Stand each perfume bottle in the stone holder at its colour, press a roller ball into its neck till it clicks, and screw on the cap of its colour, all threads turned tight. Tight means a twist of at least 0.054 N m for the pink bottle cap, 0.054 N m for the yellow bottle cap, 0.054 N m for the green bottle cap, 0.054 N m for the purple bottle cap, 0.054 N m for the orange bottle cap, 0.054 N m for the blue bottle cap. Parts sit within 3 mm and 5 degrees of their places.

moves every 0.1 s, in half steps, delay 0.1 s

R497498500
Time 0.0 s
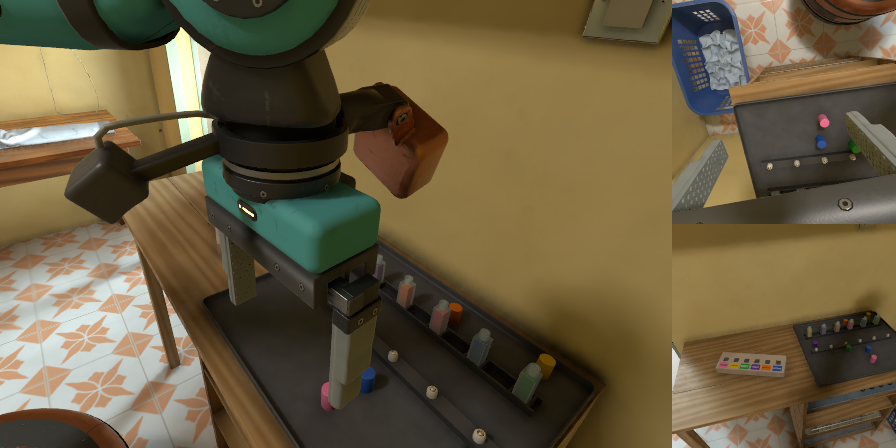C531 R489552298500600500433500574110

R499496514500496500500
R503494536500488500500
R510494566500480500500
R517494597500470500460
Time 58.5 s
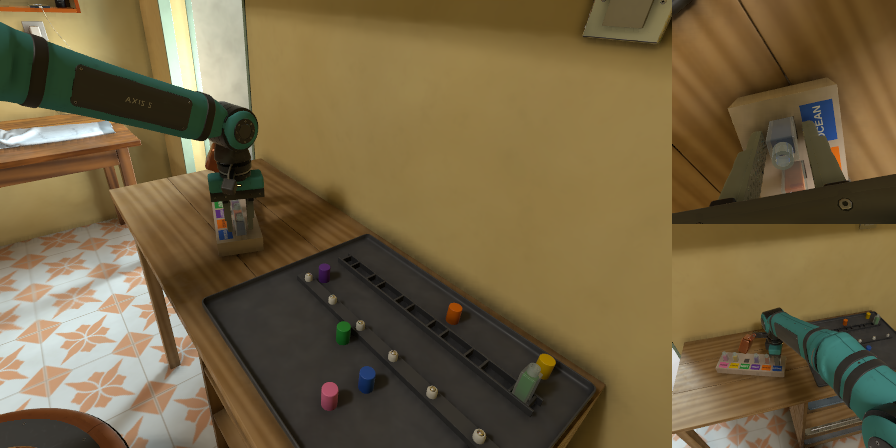C531 R448613434500600499405500469034

hold
R499474498
R500448497502500499506
R510416490
R524400478502498499500
R553412457500496500500
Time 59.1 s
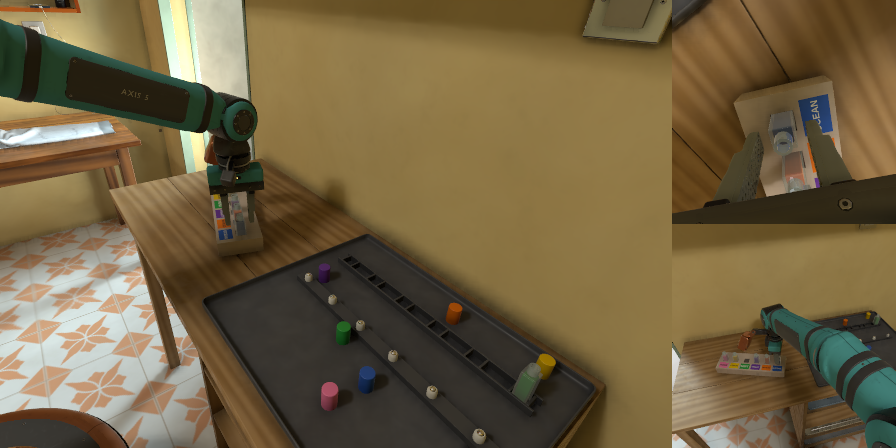C531 R449606433500600500405500469040

R579432436500494500500
R599458419498492501500
R607476410500492500500
R612488406500492500500
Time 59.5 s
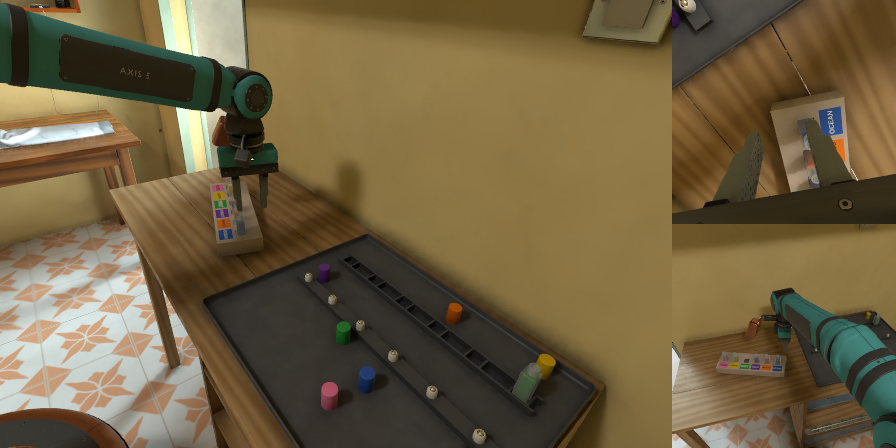C531 R459594425500600500406500467040

R614496405500492500500
R614498405499492498500
R614500405499492498500
R611500405499492498500
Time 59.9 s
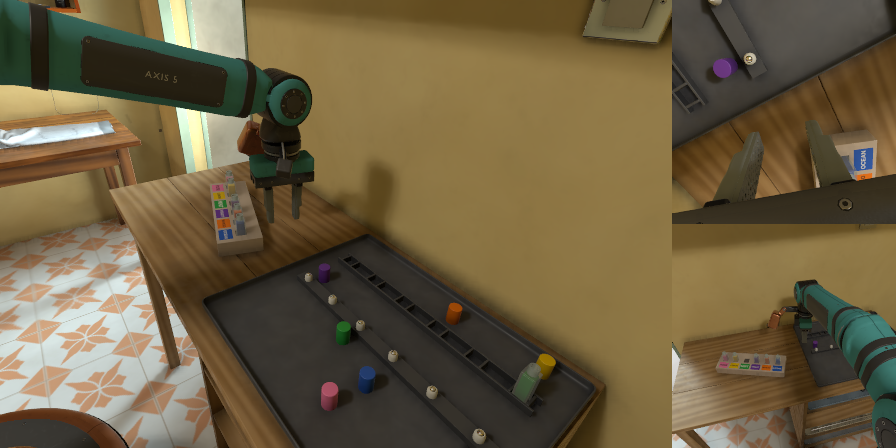C531 R478593411499600501407500462040

R614498405499490498500
R614498405499490498500
R614498405499492498500
R612500406499492498500
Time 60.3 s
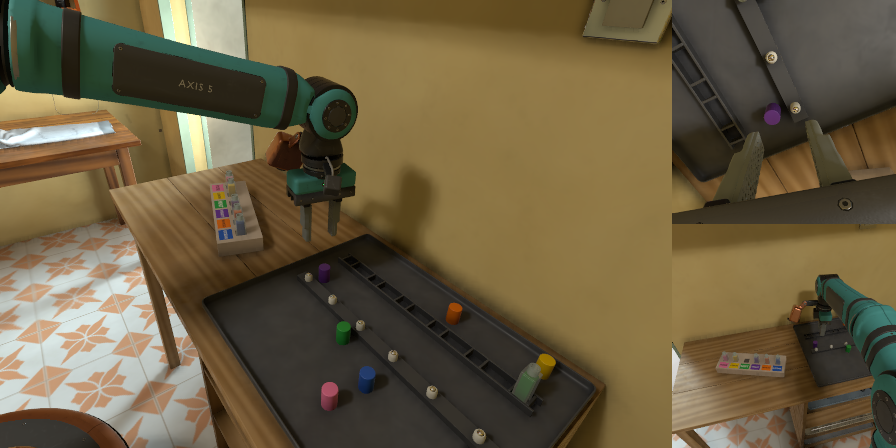C531 R496593396500600501409500457040

R612500406499492498500
R612498406499492498500
R612498406497492500500
R612498406497492500500
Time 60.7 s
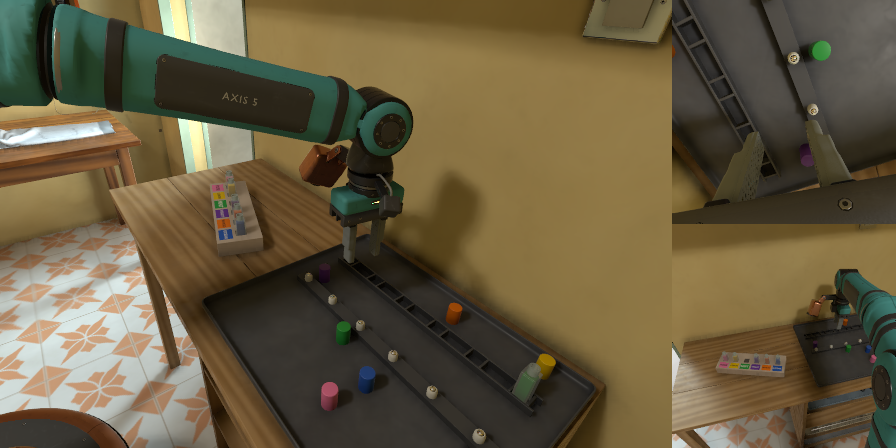C531 R514593381500600501411500453040

R612498406499492498500
R611498408499492498500
R611498408499492498500
R611498408499492498500
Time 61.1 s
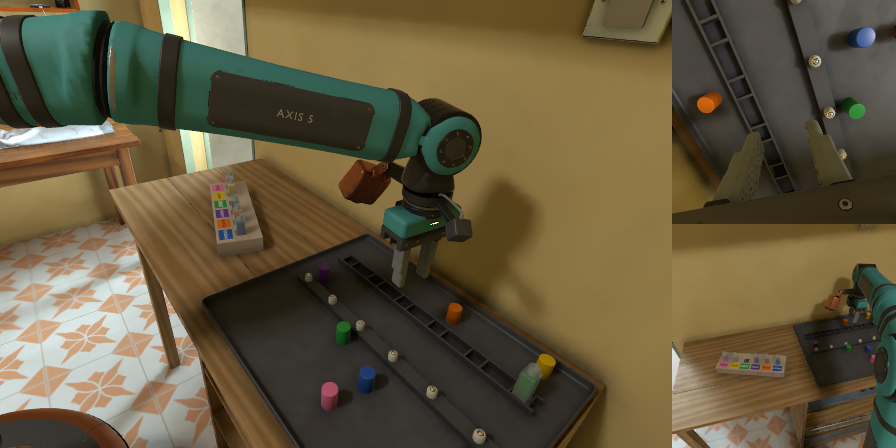C531 R533593366500600500414500449040

R611498408499492498500
R611498408499492498500
R611500408499492498500
R607510410500492500500
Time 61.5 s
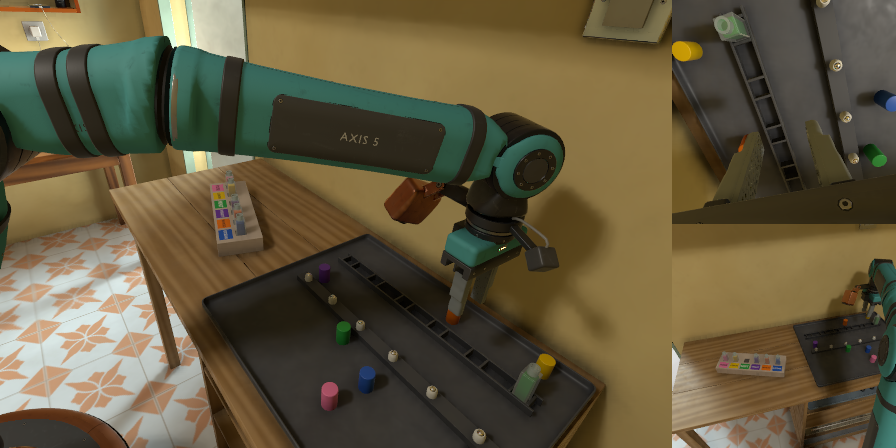C531 R551593352500600500416500446040

R598522418500492500500
R573540438500492500500
R547548459499494498500
R520538481
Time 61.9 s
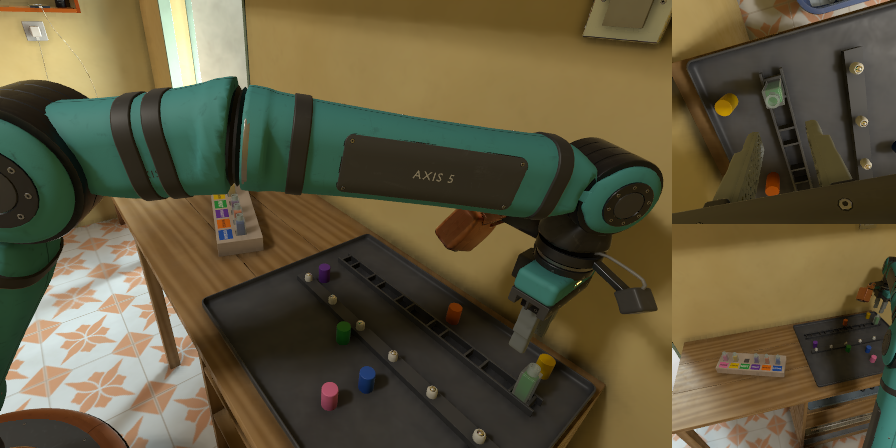C531 R568597338499600501419500442040

R507520492
hold
hold
hold
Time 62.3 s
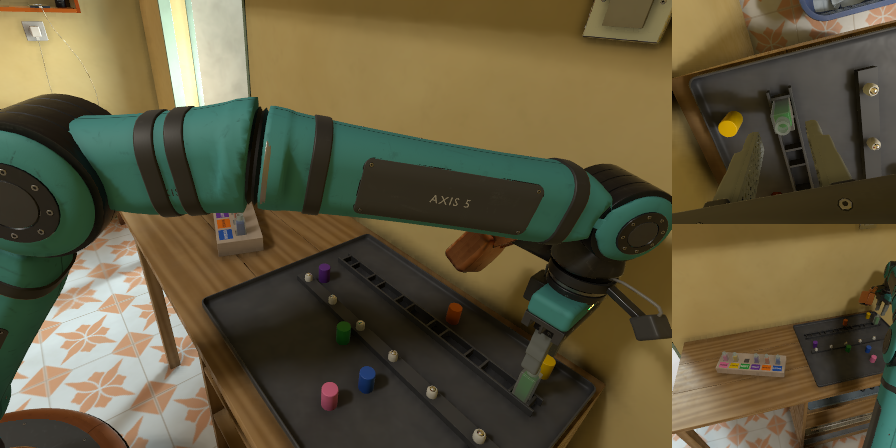C531 R571602336500600500420500441040

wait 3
R496496501
hold
hold
R497516503
R498536504
R498554504
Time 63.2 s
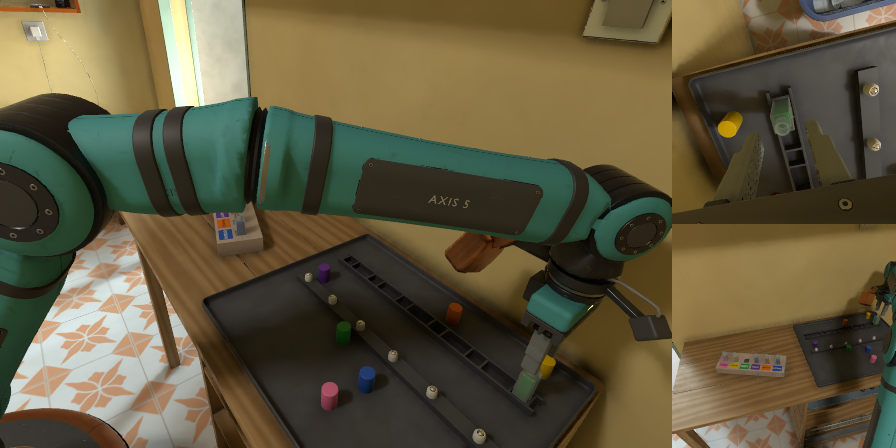C531 R571602336500600500420500441040

R498556501
R497550500
R497536500
R497522500
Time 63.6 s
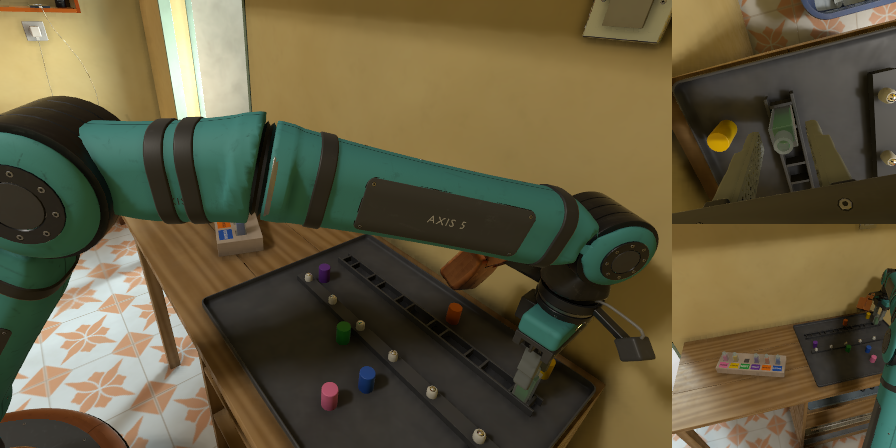C531 R571611337500600500420500441040

hold
hold
R497498500500500500478
hold
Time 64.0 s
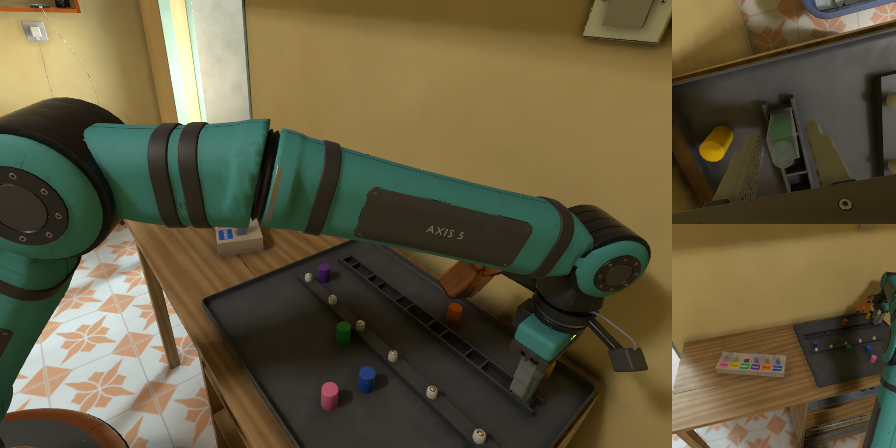C531 R571614337500600500420500441040

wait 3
R498496501500500500495
hold
hold
R497472500
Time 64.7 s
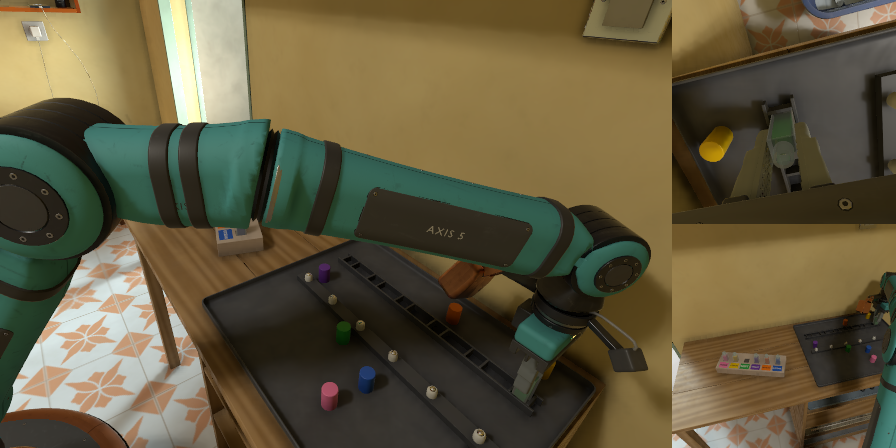C531 R571614337500600500420500441021

R496446501
R491408505
R483388514500502500500
R461386537500504500500
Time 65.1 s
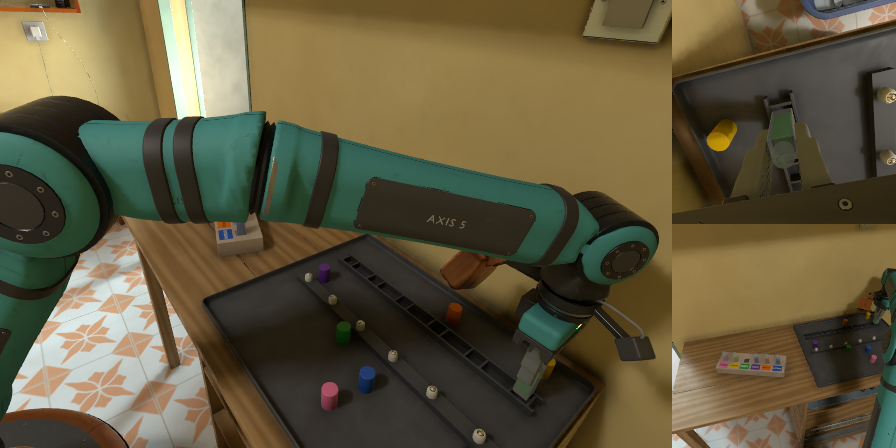C531 R571608337500600500420500441021

R435400563500506500500
R413424586499506498500
R402448598500508500500
R395468603500508500500
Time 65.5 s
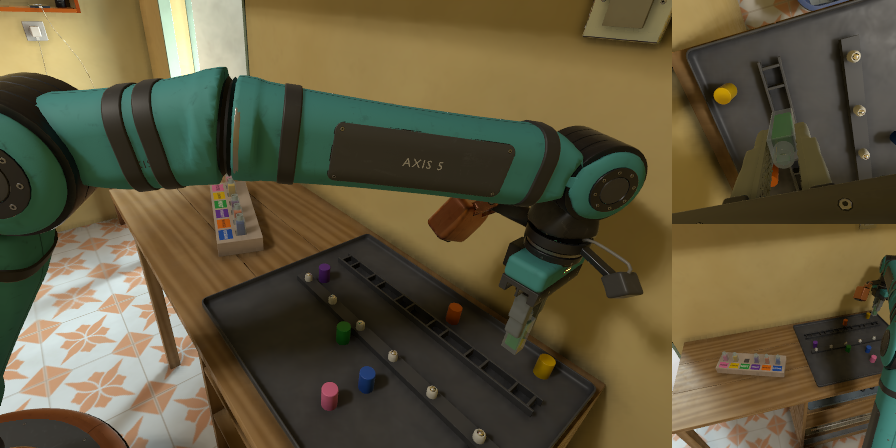C531 R563592345500600500418500443021

R392480605500508500500
R389488608500506500500
R389492608503506500500
R389494608503506500500
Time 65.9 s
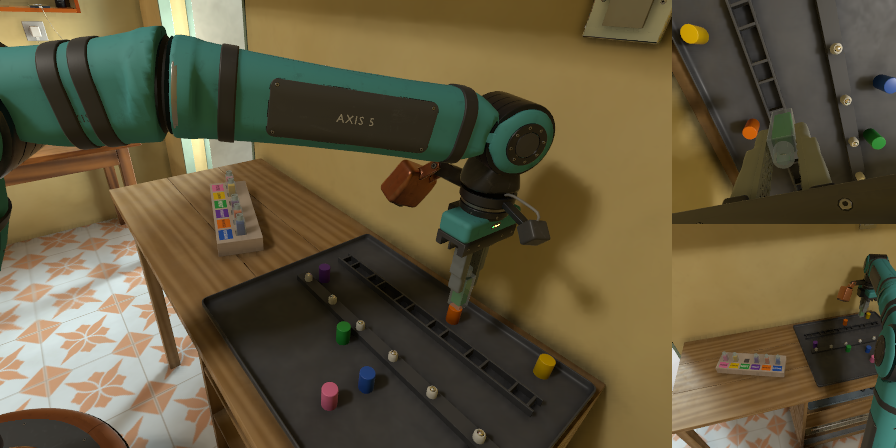C531 R546588361500600499416500446021

R391496607503508500500
R389496608500508500500
R389496608500508500500
R390496609500508500500
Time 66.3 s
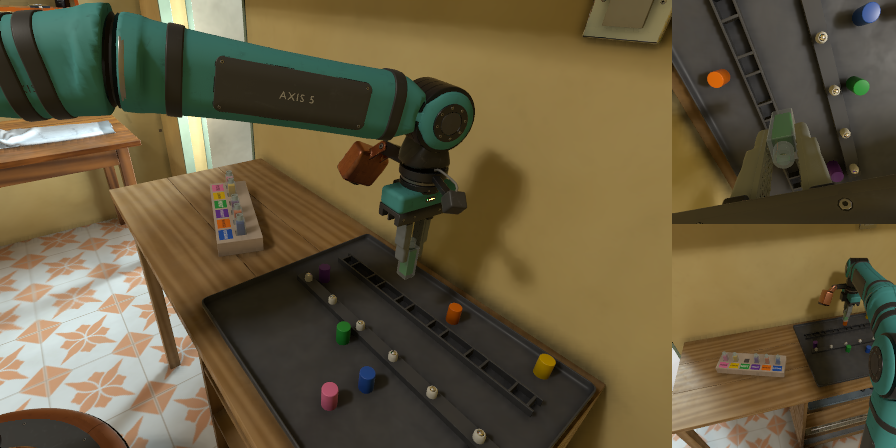C531 R528588378500600500413500450021

R392496608501506502500
R392496608501506502500
R391498607501506502500
R389498608501508502500
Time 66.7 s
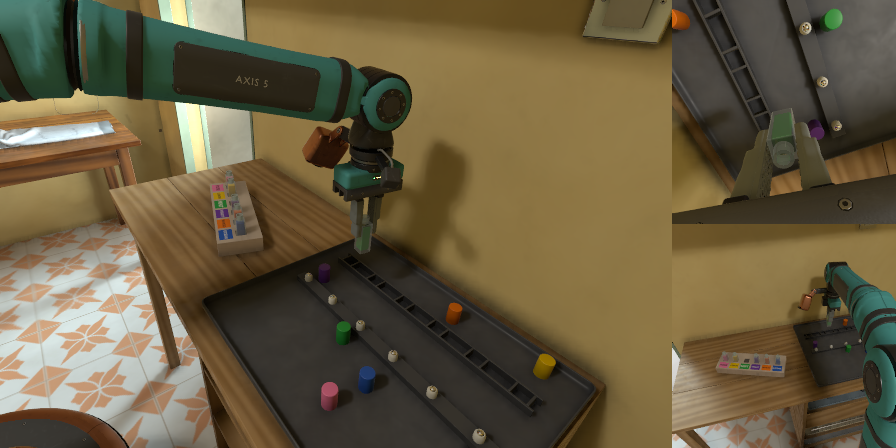C531 R511588396500600499412500453021

R389496608503508500500
R389496608503508500500
R389496608502506499500
R392498608500506500500
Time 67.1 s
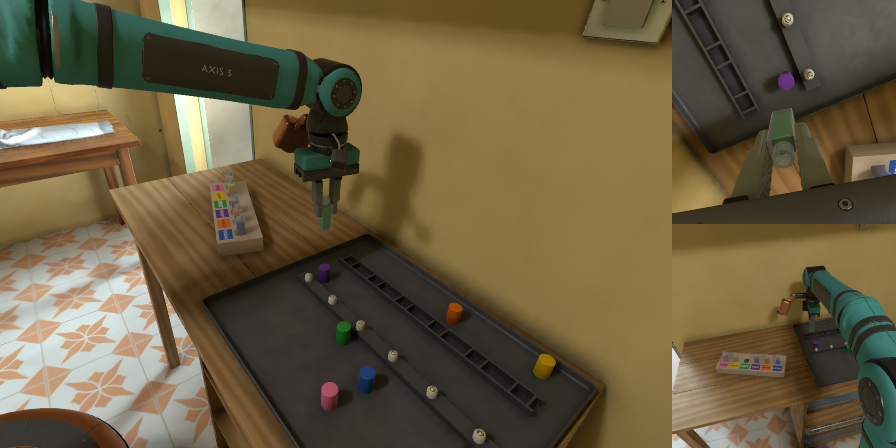C531 R494588413500600500410500457021

R392498608500506500500
R392496608501508502500
R391498607501508502500
R392498608501508502500
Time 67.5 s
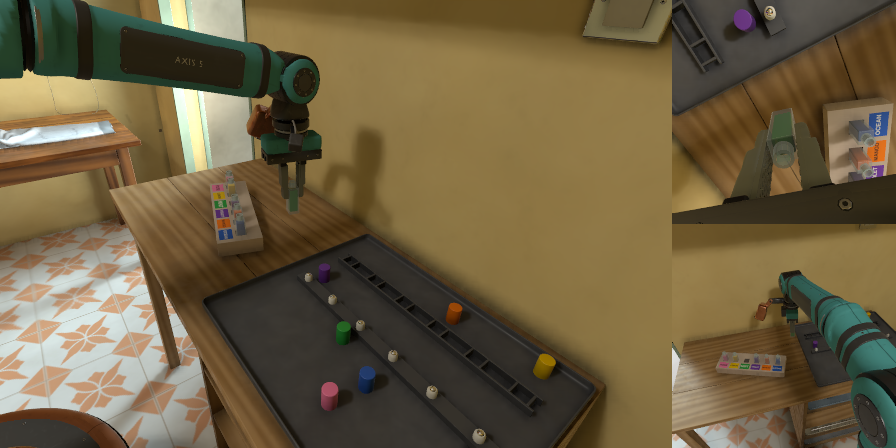C531 R476588430501600499408500461021

R392498608501506502500
R392498608503506500500
R392498608503506500500
R392502608503508500500
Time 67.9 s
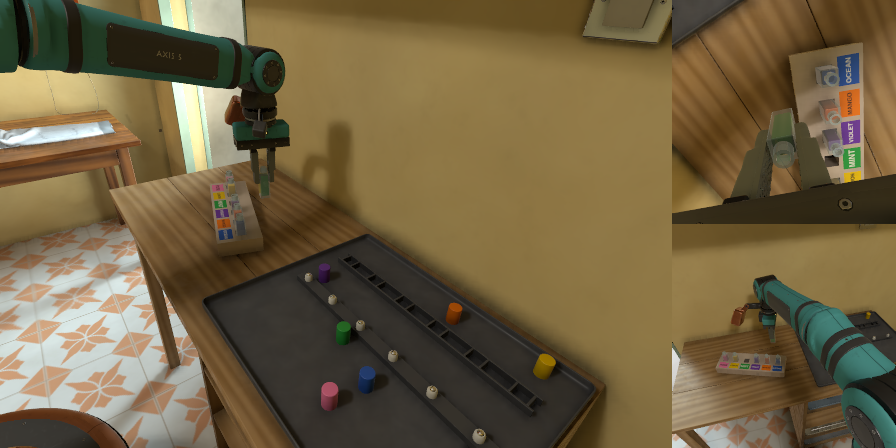C531 R459588447500600499407500464021

R395512606501508502500
R410538589
R429562571500504500500
R457578542
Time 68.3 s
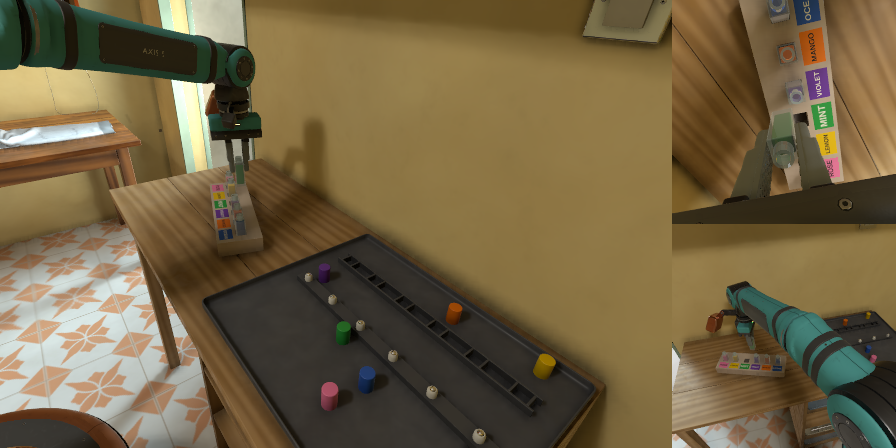C531 R442590464500600500405500468021

R478578520
R494554505
hold
R499506498
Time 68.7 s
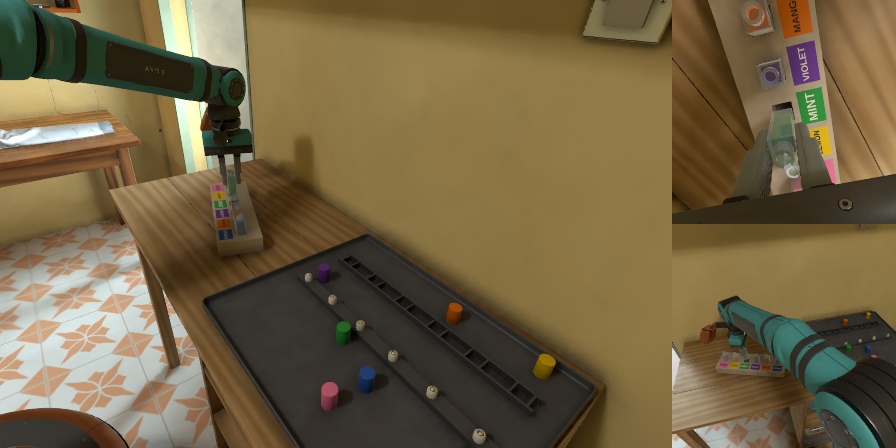C531 R437602469500600499405500469021

hold
hold
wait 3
R502498496
R503498495
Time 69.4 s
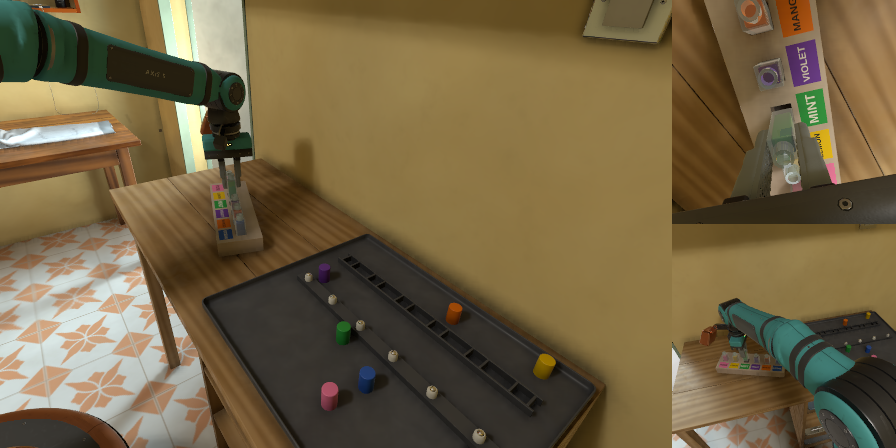C531 R437604470500600500405500469021

hold
hold
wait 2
R499502498
R497508500
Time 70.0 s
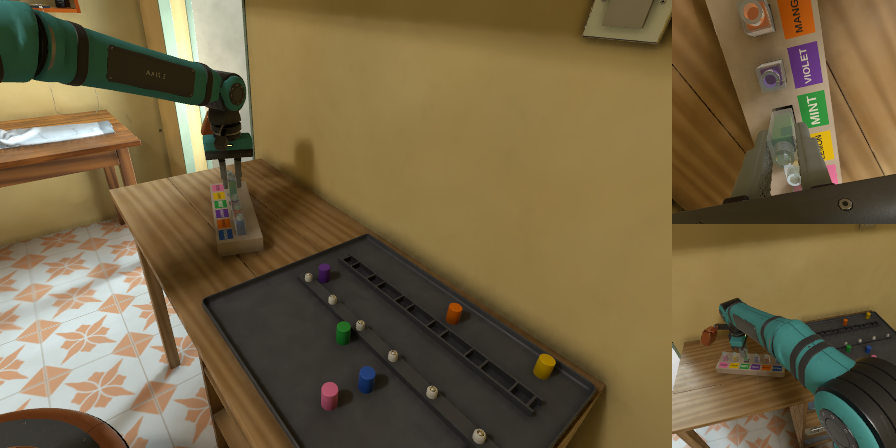C531 R437604469500600500405500469021

R497518500
R499526498
R502530499
R502532499
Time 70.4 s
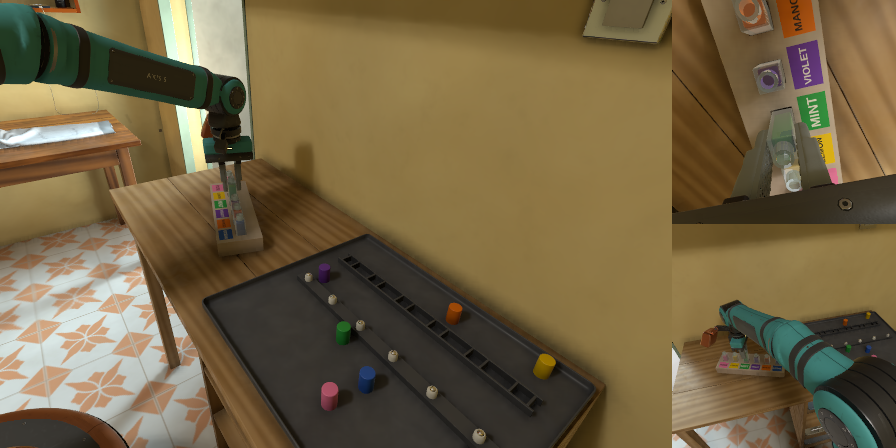C531 R437606469500600500405500469021

R500528497
R499522498
R499512498
hold
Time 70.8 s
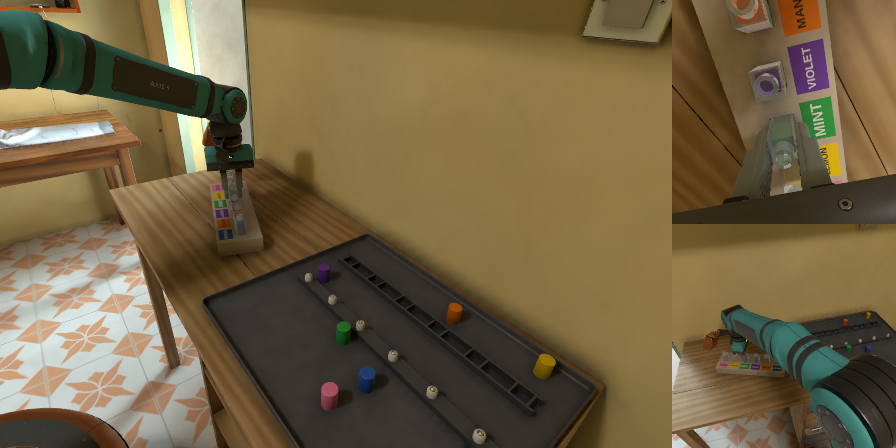C531 R437611469500600500405500469021

hold
hold
R500498497501500502513
hold
hold
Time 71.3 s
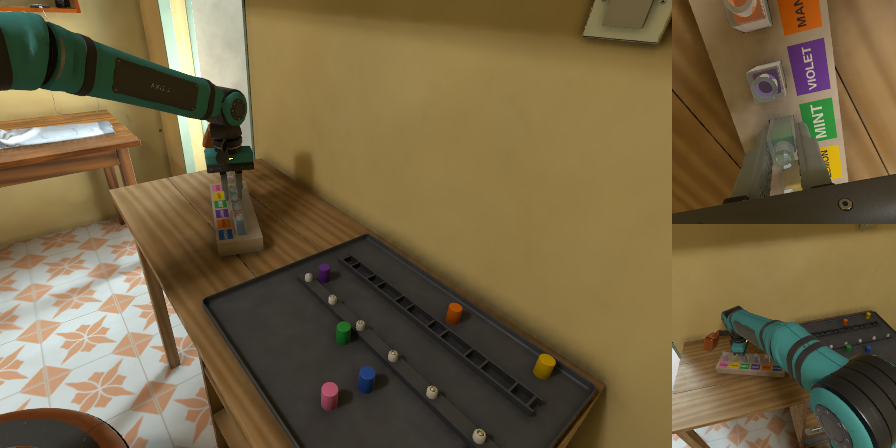C531 R437612469500600500405500469029

hold
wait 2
R499476498
R500452497500502500497
R505422491500506500500
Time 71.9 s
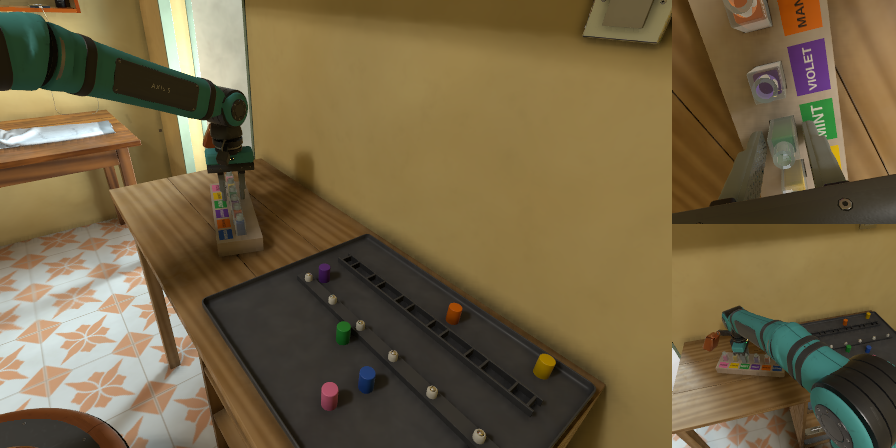C531 R437612469500600500405500469034

R515408477500512500500
R535418448500522500500
R555440419500528500500
R570466399500532500500
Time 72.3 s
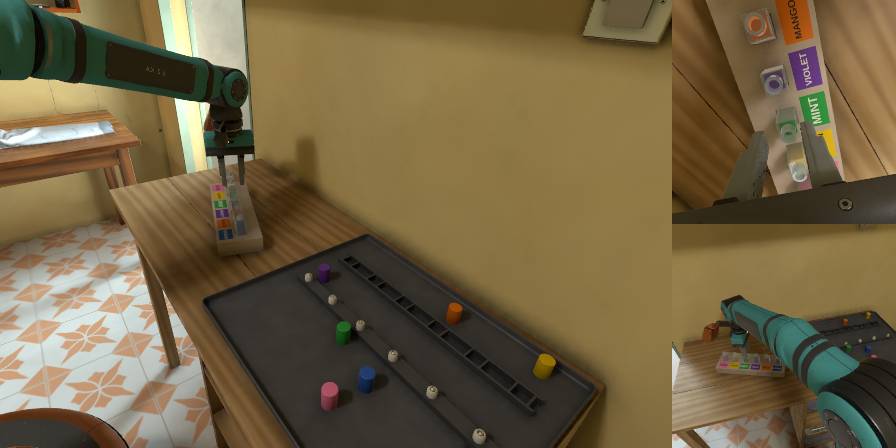C531 R439600467500600500403500475031

R578484390500534500500
R580492389499534498500
R581496388499534498500
R580498386499534498500
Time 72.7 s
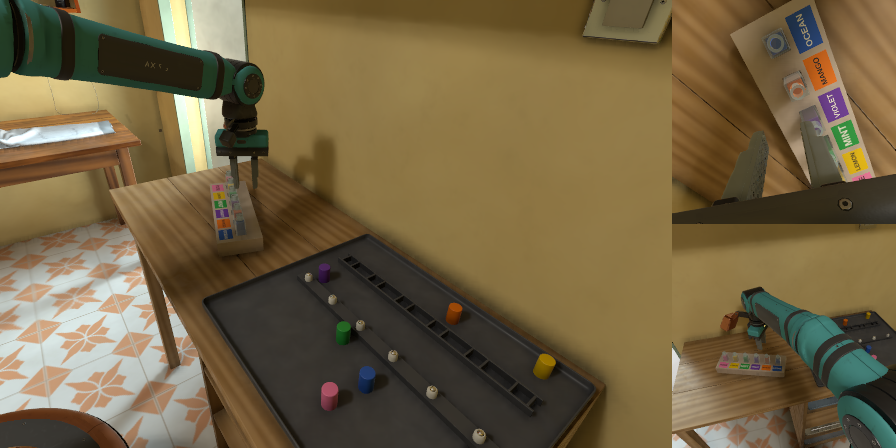C531 R451596451499600500400499493031

R580498386499534498500
R580500386499534498500
R580502389499534498500
R580504389499534498500
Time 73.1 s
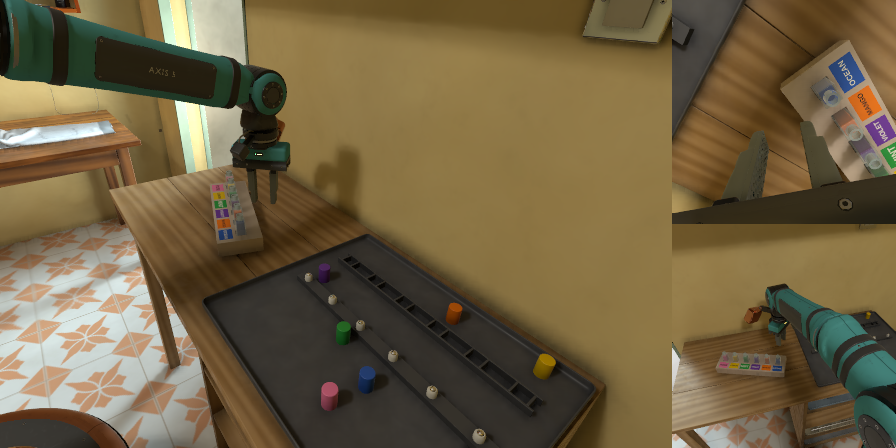C531 R464595433500600500401500512031

R580510389500534500500
R578520390500534500500
R577532391499534498500
R567550402499534498500
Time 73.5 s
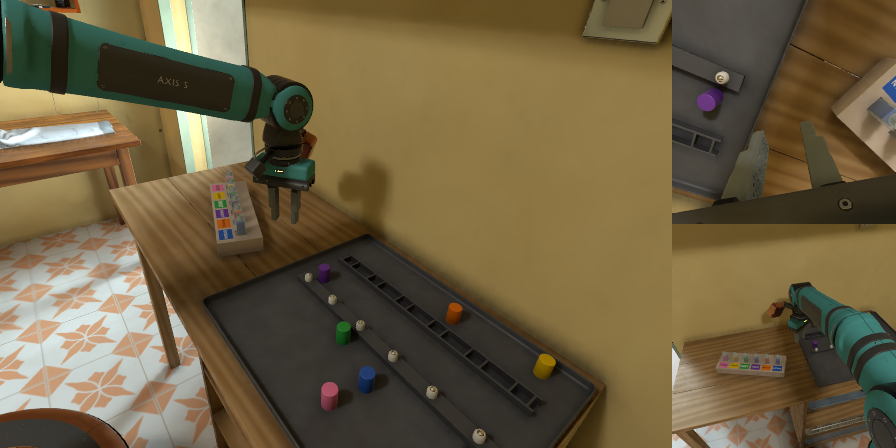C531 R477597415499600501405499530031

R558564417499534498500
R540572442499530498500
R522570467499524498500
R507548484
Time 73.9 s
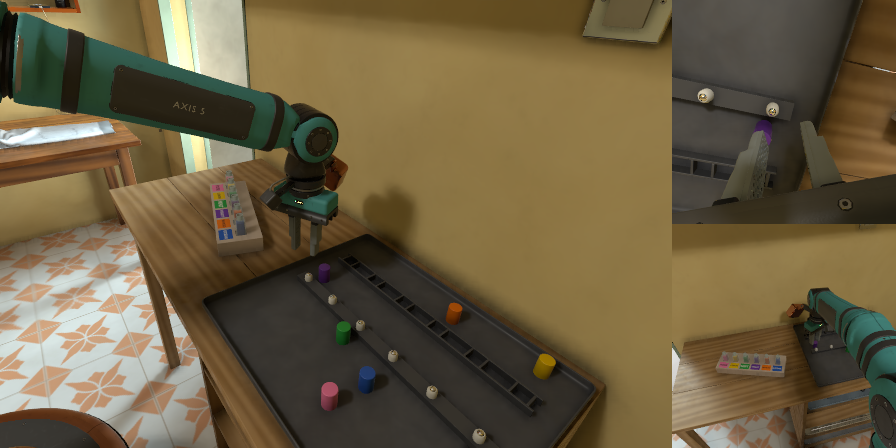C531 R488606402500600501412499548031

R501524494
hold
hold
hold
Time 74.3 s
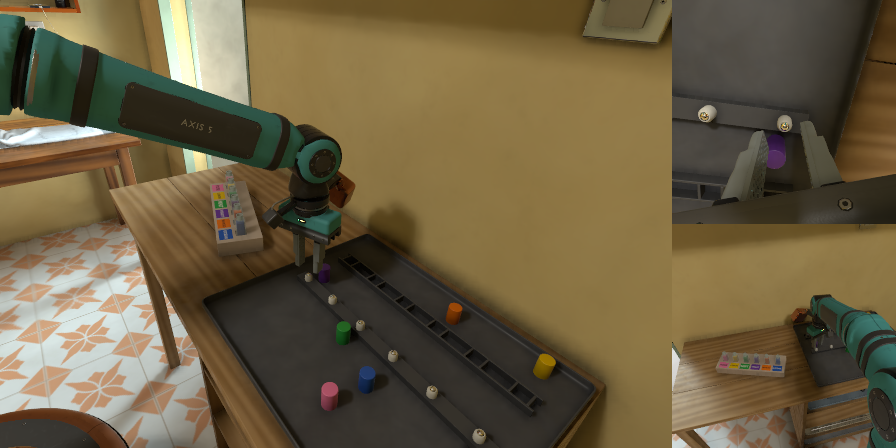C531 R489613399500600500415500553031

hold
hold
hold
R497498503
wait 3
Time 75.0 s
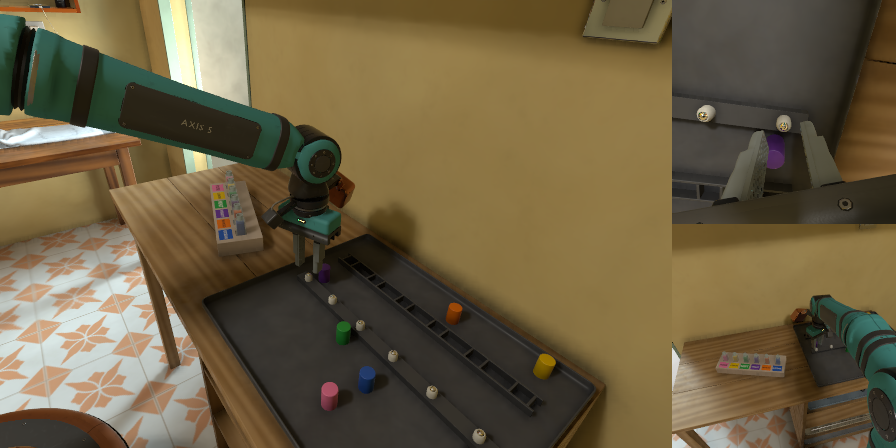C531 R489613400500600500415500553031

hold
R497516500
R497534500
R498542501
R500536500
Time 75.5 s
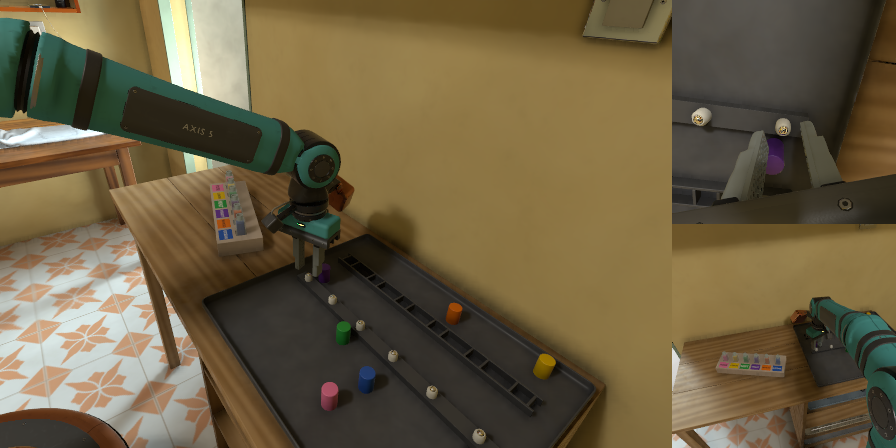C531 R489616400500600500415500553031

R499522498
hold
hold
R498498501500500500479
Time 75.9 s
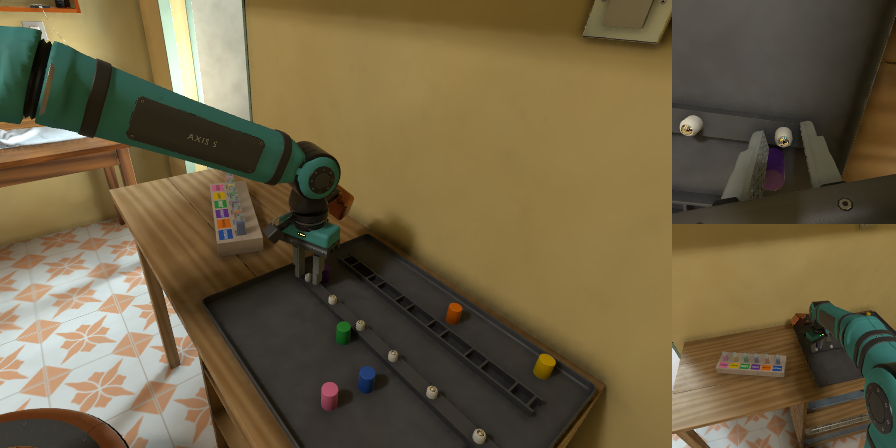C531 R489620400500600500415500553031

hold
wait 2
R497496500500500500495
R499496498500500500495
hold
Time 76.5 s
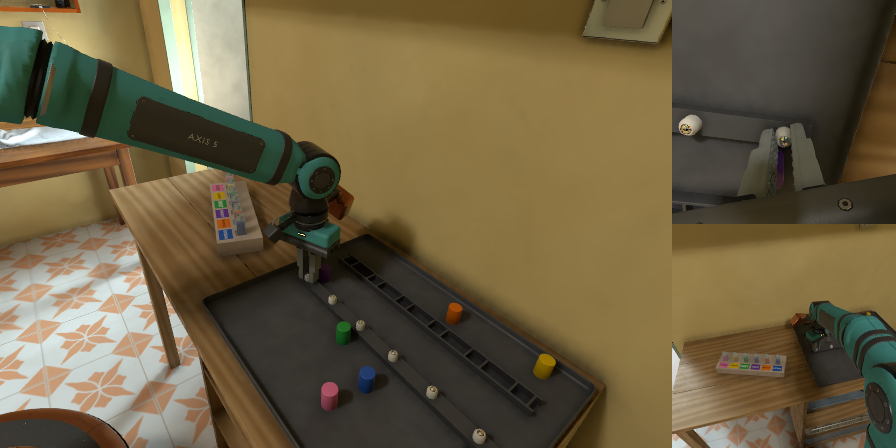C531 R489620400500600500415500553014

R499498498
hold
R497498500
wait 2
R497474500
R497448503
R490416513
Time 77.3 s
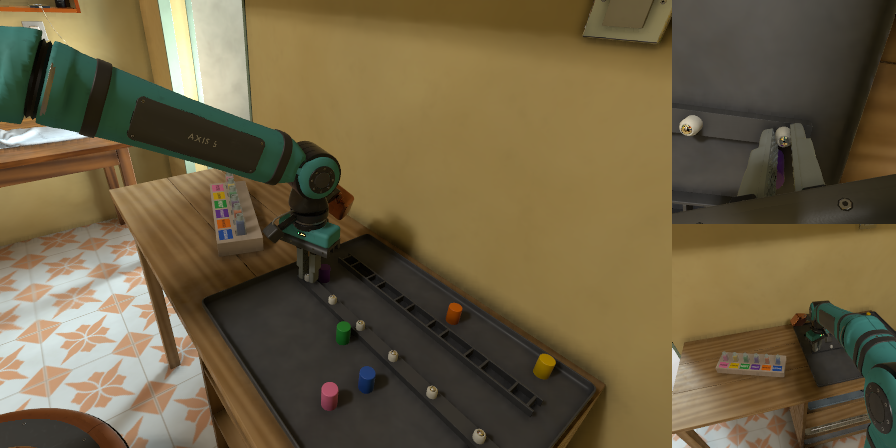C531 R489620400500600500415500553014

R480398529
R463396556
R448406578
R436426598
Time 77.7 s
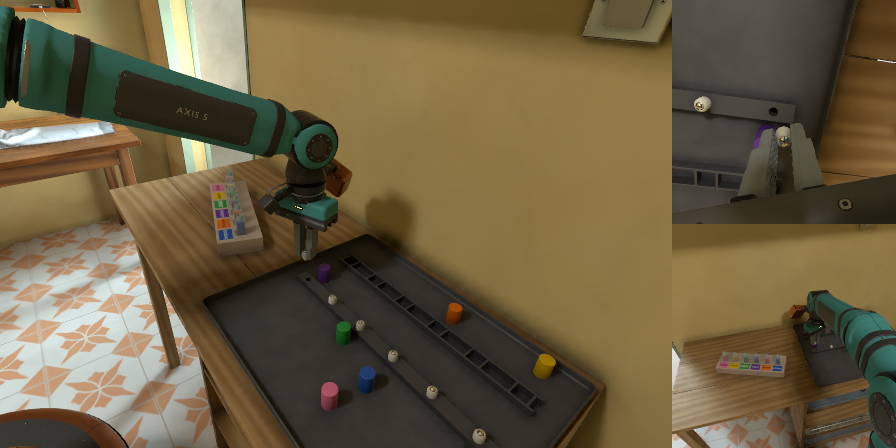C531 R486605404500600500415500553014

R429444612
R424460619
R422470623
R422478623
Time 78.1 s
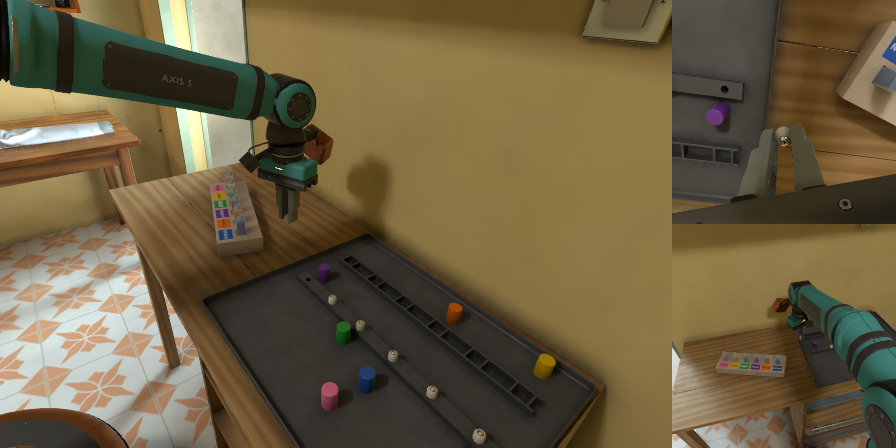C531 R476595420500600499415501553014

R420486624
R420490624
R419494622
R420496624
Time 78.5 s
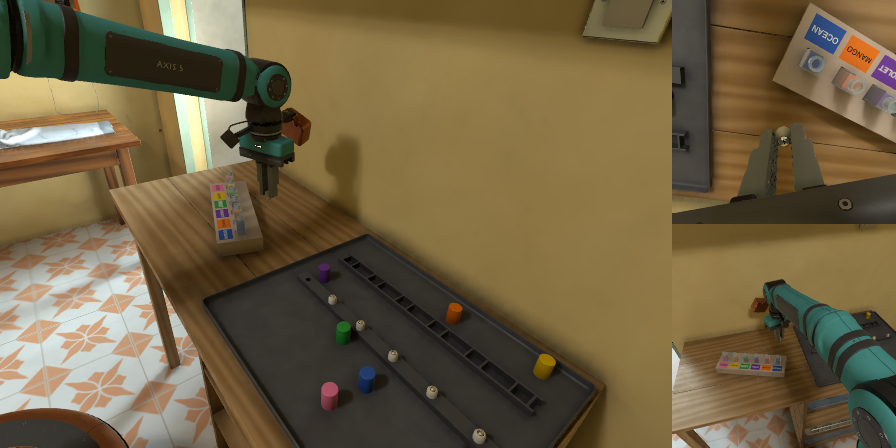C531 R463593440500600499415501553014

R420498624
R420500624
R420498624
R422498623
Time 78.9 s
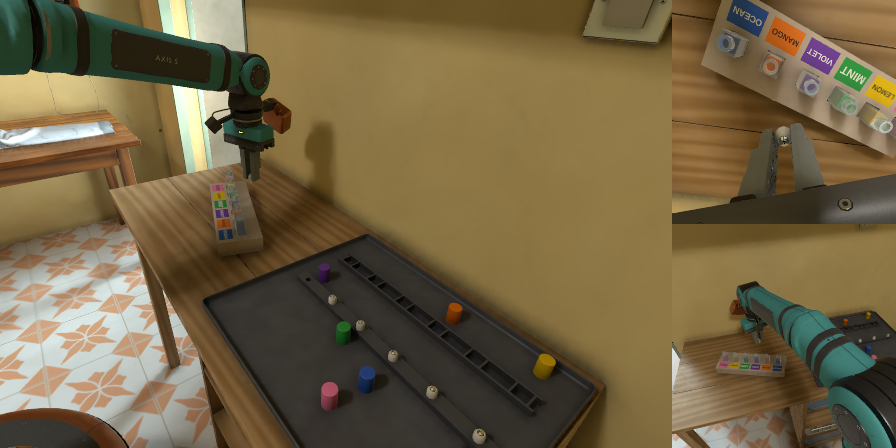C531 R450592460500600499415501553014

R422498623
R424498619
R427500610
R441510589
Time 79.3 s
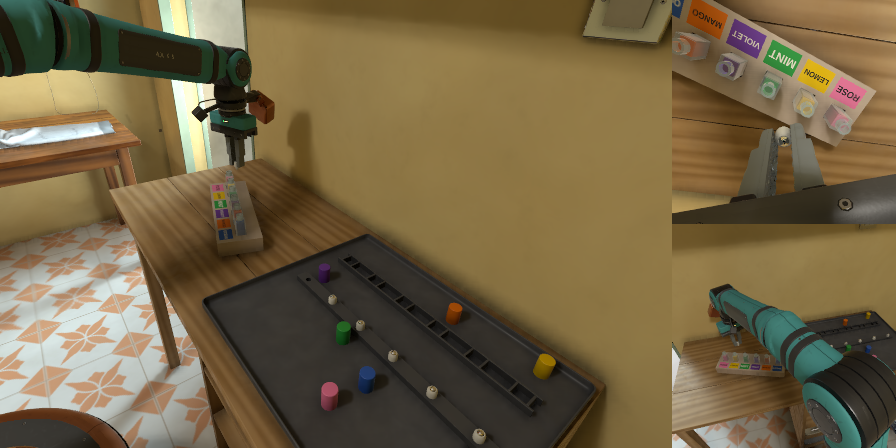C531 R438592480500600499415501553014

R458520565
R475522536
hold
hold
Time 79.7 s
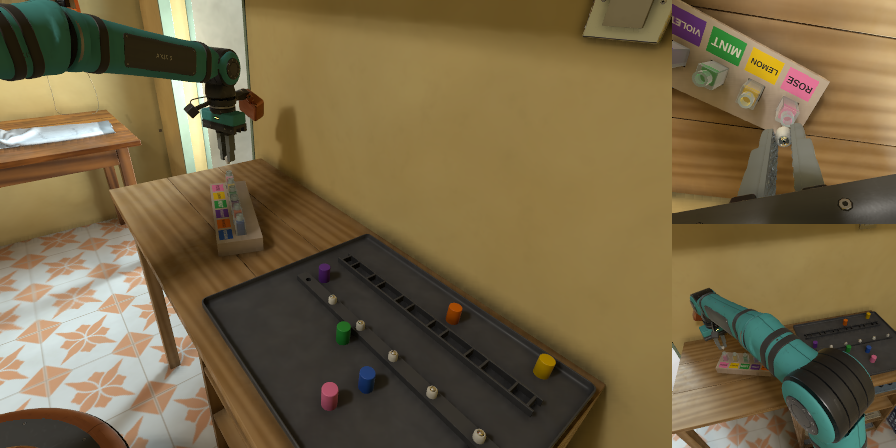C531 R430595493500600499415500553014

hold
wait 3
R502496496
hold
hold
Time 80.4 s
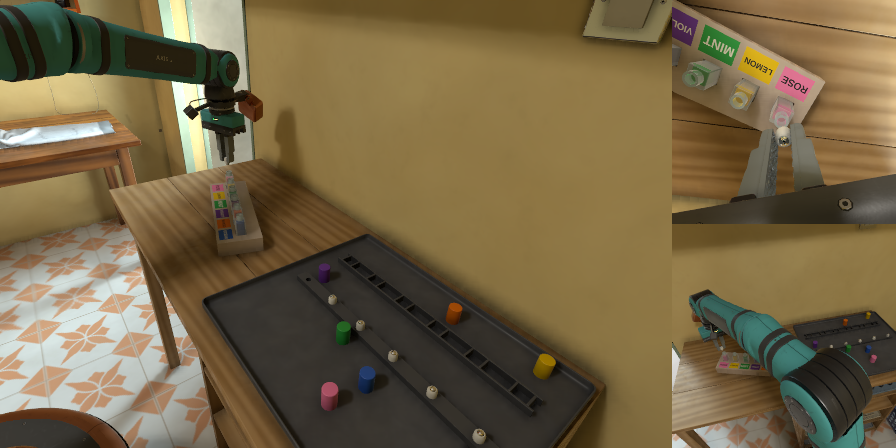C531 R429596493500600500415500553014

hold
hold
R502510496
R502522496
R502528496
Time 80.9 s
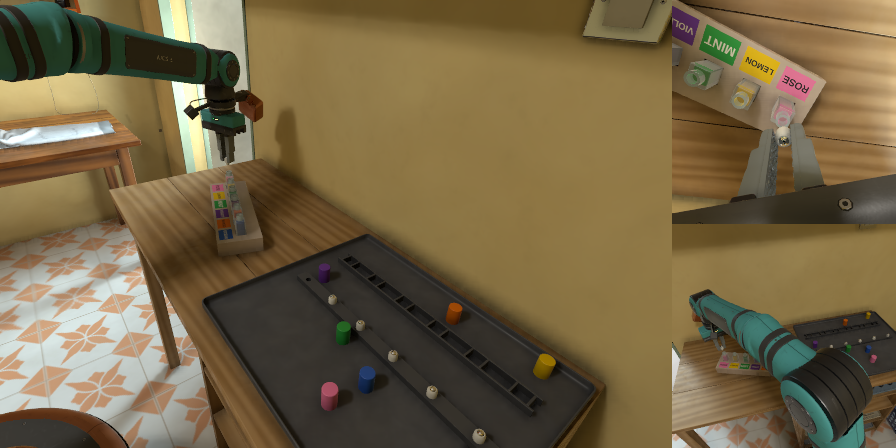C531 R429596493500600500415500553014

R500522497
R500516497
R500512497
hold
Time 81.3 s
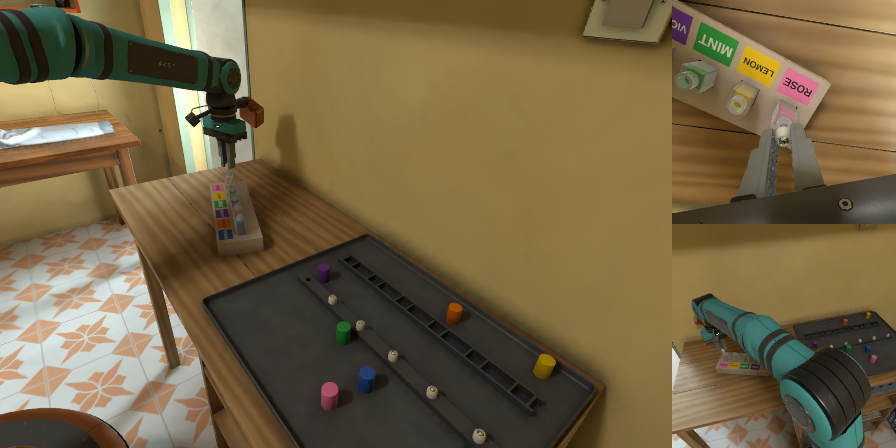C531 R430600493500600500415500553014

hold
hold
hold
R500500497
R500504497500500500510
